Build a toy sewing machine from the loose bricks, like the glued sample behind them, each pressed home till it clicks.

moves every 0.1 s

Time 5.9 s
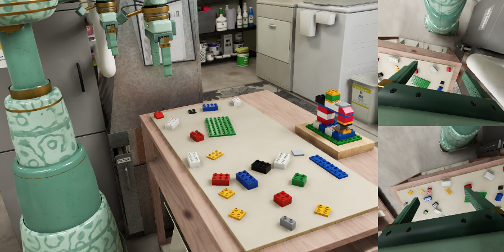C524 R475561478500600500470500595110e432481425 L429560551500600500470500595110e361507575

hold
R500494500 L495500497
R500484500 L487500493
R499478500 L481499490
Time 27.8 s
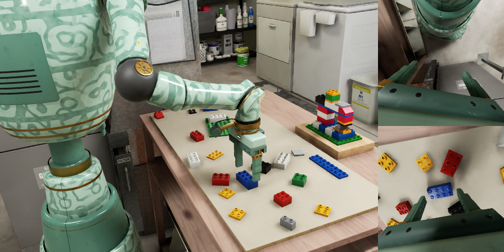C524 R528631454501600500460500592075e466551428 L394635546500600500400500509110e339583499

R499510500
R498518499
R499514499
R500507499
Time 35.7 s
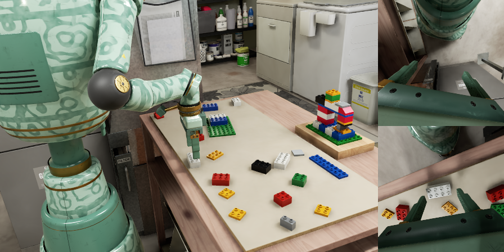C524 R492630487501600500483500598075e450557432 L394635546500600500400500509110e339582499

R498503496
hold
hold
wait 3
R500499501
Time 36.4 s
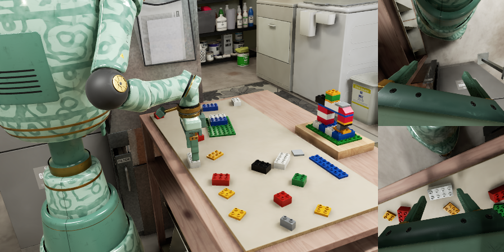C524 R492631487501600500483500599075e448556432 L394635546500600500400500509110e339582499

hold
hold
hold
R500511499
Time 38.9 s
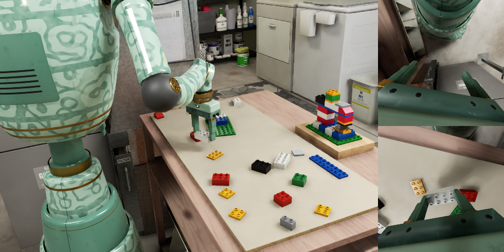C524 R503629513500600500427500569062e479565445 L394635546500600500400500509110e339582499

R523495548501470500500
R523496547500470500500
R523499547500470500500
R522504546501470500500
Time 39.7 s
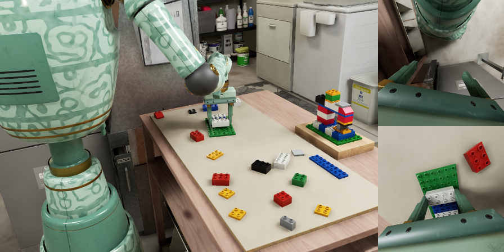C524 R518634546499600499400499494062e501568477 L394635546500600500400500509110e339583499

hold
hold
hold
R499501502
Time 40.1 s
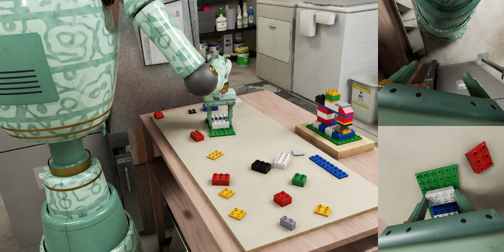C524 R518635545499600500400499494062e501568477 L394635546500600500400500509110e339583499

R499501503500501500500
R498501501
hold
R500501500
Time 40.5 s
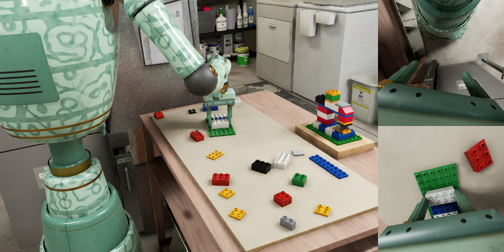C524 R518635546499600500400499495062e501569477 L394635546500600500400500509110e339583499

R501502501
R501506500
R500511500
R500515500
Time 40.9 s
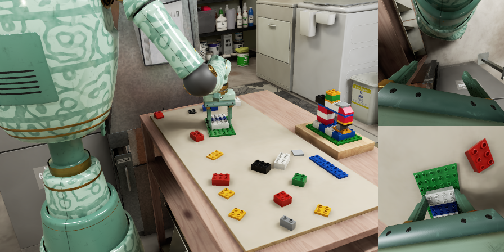C524 R518636546499600500400499495063e501569478 L394635546501600500400501509110e339583499

R500517500
R500518500
R500518499499500500500
hold
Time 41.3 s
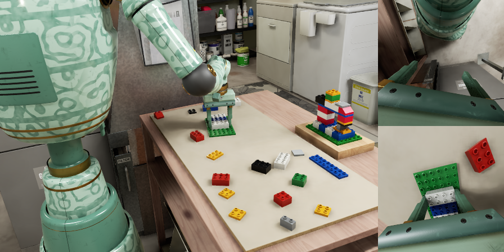C524 R518636546500600500400500495062e501569478 L394635546501600500400501509110e339583499

hold
R500511500
R500504500
R500502500
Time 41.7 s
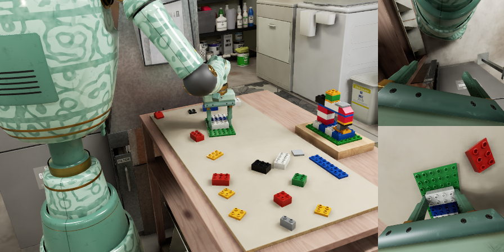C524 R518636546500600500400500495062e501569478 L394635546500600500400500509110e339583499

R500501500500500501510
hold
hold
hold
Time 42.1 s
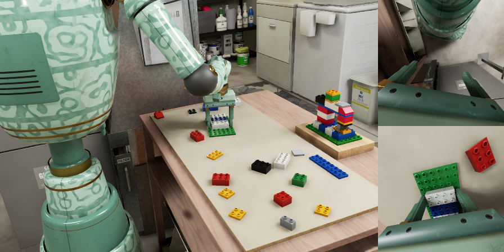C524 R518637546499600500400499495072e501569478 L394635546500600500400500509110e339583499

hold
hold
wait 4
R500490499
R500479499
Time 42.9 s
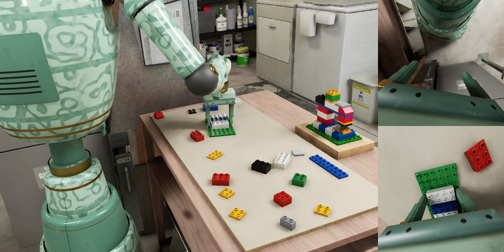C524 R518633546499600500400499495072e501568477 L394635546500600500400500509110e339583499

R499467500e507494496
R498461506500500500503
R498472523
R497488540
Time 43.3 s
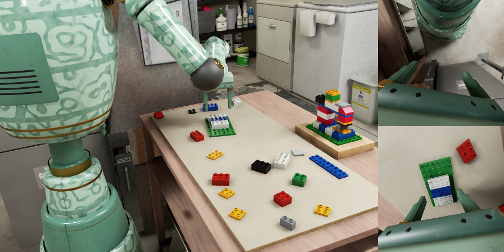C524 R517621553499600500400499495075e505566480 L394635546500600500400500509110e339583499

R496500548500500500500e497506547
R495507550e490507549
R495509550e489504550
R495510550
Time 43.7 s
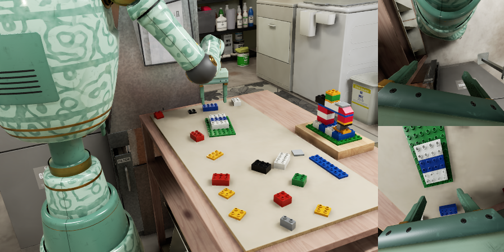C524 R514624575499600500400499495075e502568502 L394635546500600500400500509110e339583499

R495511551501500499500
R495511549
R496511539
R497511527502500500500
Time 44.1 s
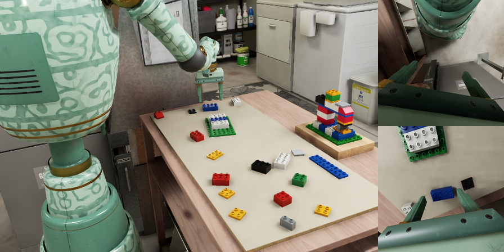C524 R512629594500600500400500495075e496564523 L394635546500600500400500509110e339583499

R498508514
hold
hold
hold
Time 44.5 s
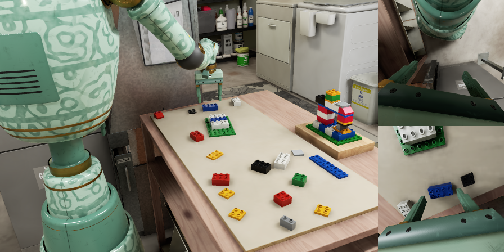C524 R512630596500600501400500495075e495563527 L394635546500600500400500509110e339583499

R500513499
R501524499499501500500
R500518500
R499507500
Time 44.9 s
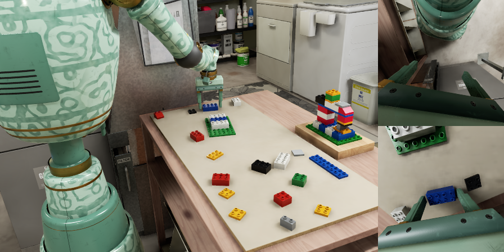C524 R512637596500600500400500496075e493562529 L394635546500600500400500509110e339583499

hold
R500501499
R500500500500500500480
hold
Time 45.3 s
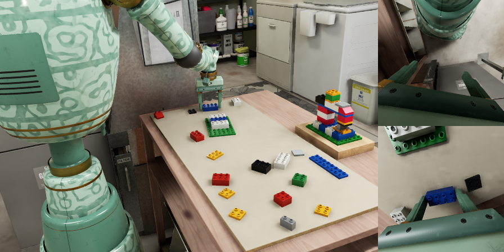C524 R512638596500600500400500496063e493562529 L394635546500600500400500509110e339583499

hold
hold
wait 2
R501492495500500499490
R501484488
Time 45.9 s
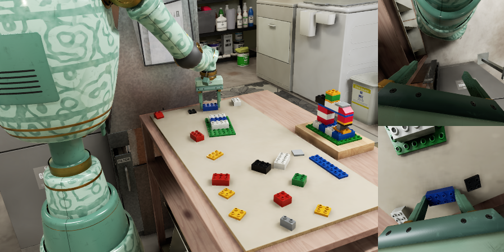C524 R512636595500600500400500496062e494563528 L394635546500600500400500509110e339583499

R502481475
R503481462500499501500
R503482453
R504482450
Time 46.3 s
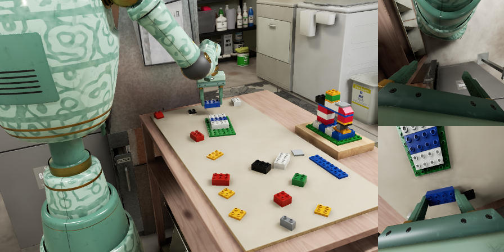C524 R513628580500600501400500495062e500568509 L394635546500600500400500509110e339583499

R504482449
R504482449
R504482449e510492450
R504483449e507490451
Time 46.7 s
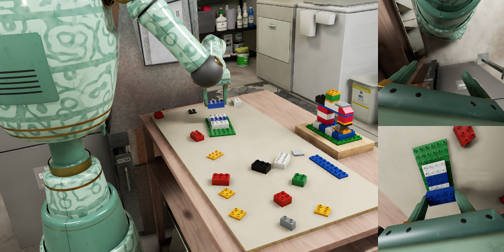C524 R516620558500600501400500495062e506566486 L394635546500600500400500509110e339583499

R504485449e505487450
R503492452e499488454
R503515466
R502538483
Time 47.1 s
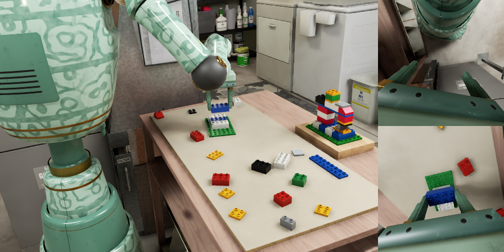C524 R518619539500600501400500495062e505563468 L394635546500600500400500509110e339583499

R501542494
R500535499
R500523499
R500512500
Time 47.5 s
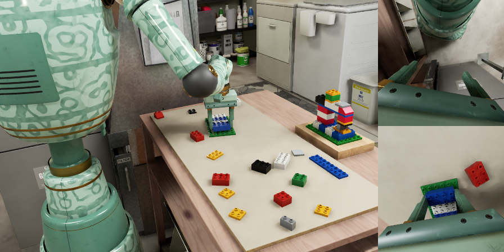C524 R518634537500600500400500495062e500567468 L394635546500600500400500509110e339583499

hold
hold
hold
R500501502
R500501504
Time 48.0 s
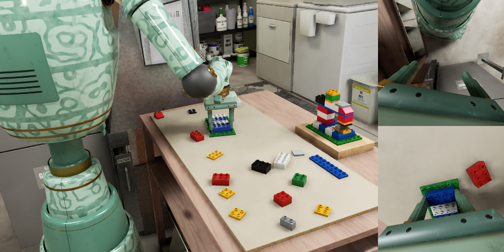C524 R518635537500600501400500495062e500567469 L394635546500600500400500509110e339583499

R499501502
hold
R500501500
R501502500
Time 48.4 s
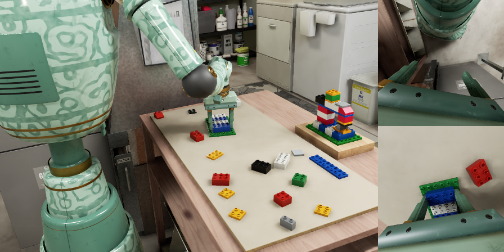C524 R518635538500600500400500495062e500567470 L394635546500600500400500509110e339583499

R500506500e496503502
R499511500500499500500e494505502
R499515500
R500518499
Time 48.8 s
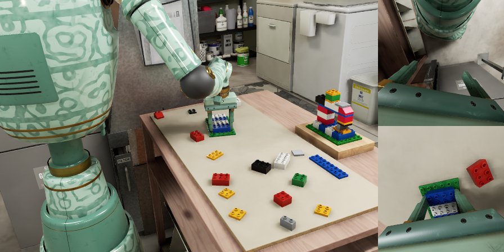C524 R518636538500600500400500494062e499568470 L394635546501600500400501509110e339583499

R500519499
hold
hold
hold
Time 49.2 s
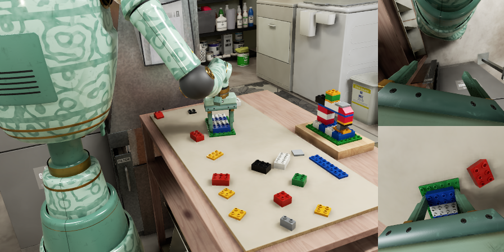C524 R518636538500600501400500494062e499568470 L394635546501600500400501509110e339583499

R500511499
R500504499
R499502499
R500501500499500501510
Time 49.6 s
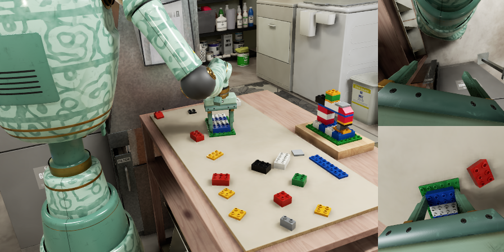C524 R518636538500600501400500494062e499568469 L394635546500600500400500509110e339583499

hold
hold
R500500500
hold
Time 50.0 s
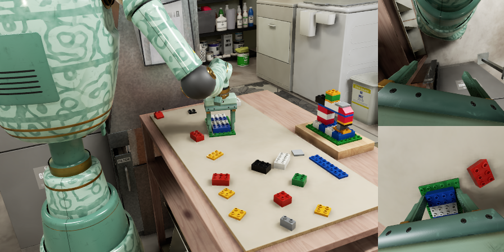C524 R518637538500600500400500494072e499568470 L394635546500600500400500509110e339583499

hold
R500490499500503500500
R500479499500507500500
R499468499500511500500e503495494
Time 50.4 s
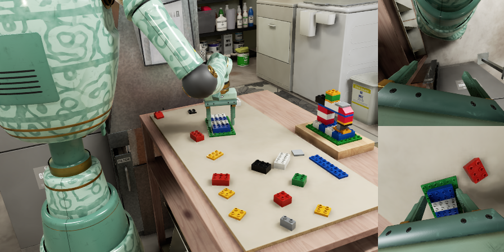C524 R518630538500600500400500502072e500567469 L394635546500600500400500509110e339583499

R498463495500515500465e503494491
R496473482500517500500e498493481
R493487468500517500500e489494470
R492500461500517501500e479496466
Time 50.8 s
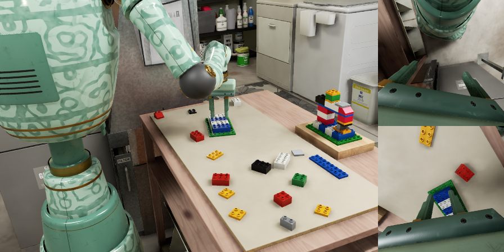C524 R516620528500600501404500527037e498564460 L394635546500600500400500509110e339583499

R491508459500518501500e473497467
R491511459500518500500e470496469
R491511459500517500500e468495471
R491511459499517500500e467494473
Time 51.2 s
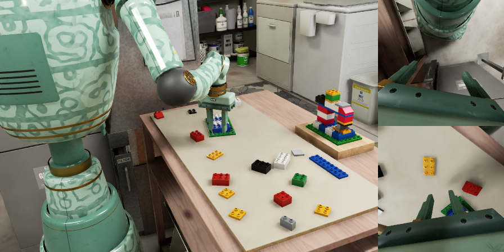C524 R513625510500600501415499552037e485563445 L394635546500600500400500509110e339583499

R492512461499517500500e467493477
R493513467500517500500e470495484
R494513475500516500500
R497508487500509500500
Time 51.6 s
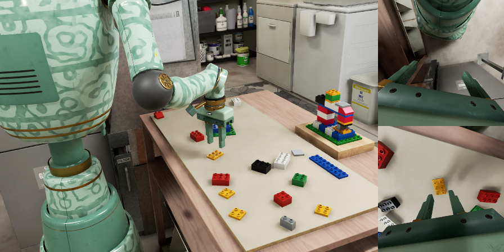C524 R510630496500600501430499571037e472560437 L394635546500600500400500509110e339583499

R499503496
hold
hold
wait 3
R501499501
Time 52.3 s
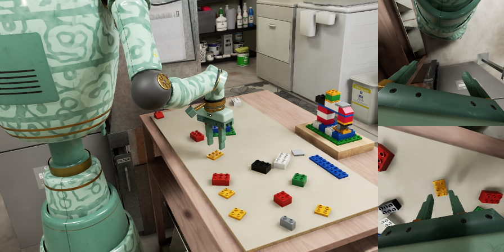C524 R510631496500600501430500571037e471560437 L394635546500600500400500509110e339583499

R501499501500501500500
R500500500
R499500500500500500500
hold
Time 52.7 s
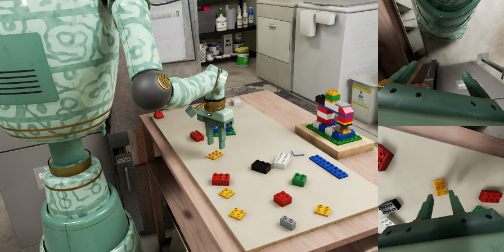C524 R510631496500600501430500572037e472561437 L394635546500600500400500509110e339583499

R500506500
R500517500
R500519500
R500511500
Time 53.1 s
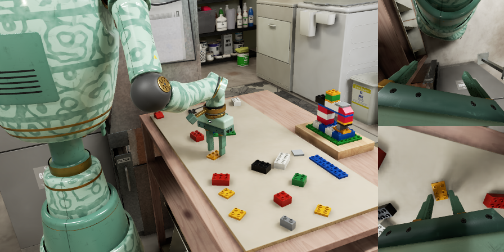C524 R511637496500600501430499572037e471562439 L394635546500600500400500509110e339583499

R500504500
hold
hold
R500499500500500500480
hold
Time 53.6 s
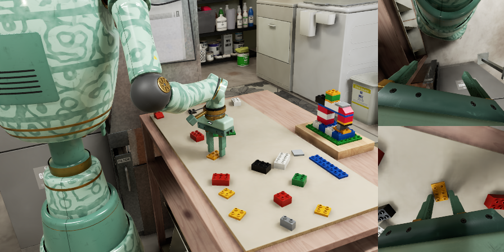C524 R510637496500600501430500572032e471563439 L394635546500600500400500509110e339583499

hold
hold
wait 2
R500491503500497500490
R501483509500492500500
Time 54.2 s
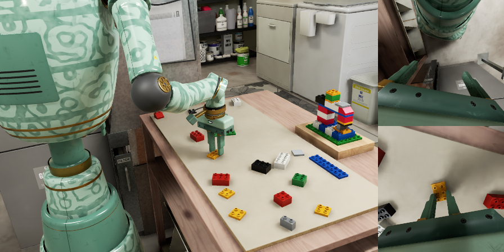C524 R511636497500600501429499570025e472562439 L394635546500600500400500509110e339583499

R504482522500486500500
R507483534500481500500e529505516
R508487540500479500500e532508524
R508491542500479500500e533508528
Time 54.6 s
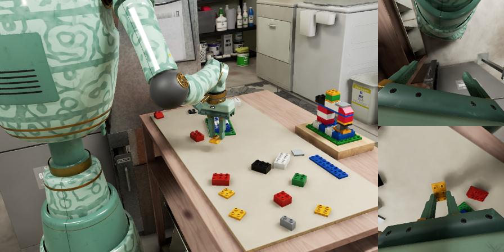C524 R513629511500600501413500549025e483564445 L394635546500600500400500509110e339583499

R508492542500479500500e532507531
R508493543500479500500e530505533
R508495543500479500500e527504535
R508497541501479500500e523503536
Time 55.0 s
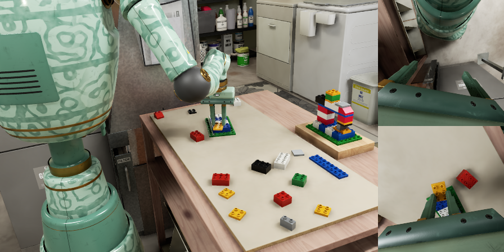C524 R516626530500600500402500518025e496566461 L394635546500600500400500509110e339583499

R507503536501481500500e516504532
R505509529501484500500e509504528
R503510516501491500500
R501508505500497500500
